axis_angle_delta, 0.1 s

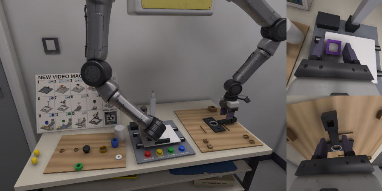R 17 -408 72, 0 -1 -100, -100 4 0, 42. L -4 82 63, 82 -3 -57, -3 -100 0, 54. Base. Camera -713 288 584, 88 -24 -41, -25 -97 1

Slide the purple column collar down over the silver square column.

right position: 0.0 0.0 0.0
left position: 0.0 0.0 0.1; rotation: -0.03 -1.00 0.00 4.7
base: 0.0 0.0 0.0
